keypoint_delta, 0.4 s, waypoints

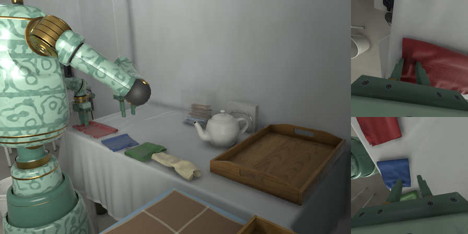R -231 374 1222, -1 100 0, 75 1 66, 40. L -511 481 1429, 1 100 1, 75 0 -66, 31. Base. Camera 495, -1 31 95, 100 5 0

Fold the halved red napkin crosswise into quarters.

R499501500500499500500499501 L500502500496499503503499497 B500500500
